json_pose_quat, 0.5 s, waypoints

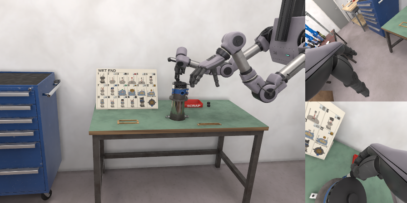R 595 -414 288, 1 -1 -100, -17 -99 1, 0, tips 26 52 117, 22 59 124, 5 60 125, -12 42 57, -28 40 52. L 591 283 413, 0 0 -100, -100 0 0, 96, tips 15 12 123, 26 -105 124, 5 -106 125, -16 -106 122, -40 -102 103. Base. Camera 900 1314 653, -7 -95 -30, -100 6 4
{"right": {"position": [0.595, -0.414, 0.288], "rotation": [0.006, 0.996, -0.085, 0.006], "gripper": 0.000, "thumb": [0.026, 0.052, 0.117], "index": [0.022, 0.059, 0.124], "middle": [0.005, 0.060, 0.125], "ring": [-0.012, 0.042, 0.057], "little": [-0.028, 0.040, 0.052]}, "left": {"position": [0.591, 0.283, 0.413], "rotation": [0.000, 0.707, -0.707, 0.001], "gripper": 0.096, "thumb": [0.015, 0.012, 0.123], "index": [0.026, -0.105, 0.124], "middle": [0.005, -0.106, 0.125], "ring": [-0.016, -0.106, 0.122], "little": [-0.040, -0.102, 0.103]}, "base": [0.000, 0.000, 0.000]}

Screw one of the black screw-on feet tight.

{"right": {"position": [0.590, -0.408, 0.286], "rotation": [0.001, 0.996, -0.086, -0.001], "gripper": 0.043, "thumb": [0.011, 0.012, 0.125], "index": [0.023, 0.069, 0.125], "middle": [0.005, 0.070, 0.125], "ring": [-0.012, 0.040, 0.066], "little": [-0.027, 0.037, 0.059]}, "left": {"position": [0.590, 0.285, 0.412], "rotation": [0.000, 0.707, -0.707, 0.000]}, "base": [0.000, 0.000, 0.001]}
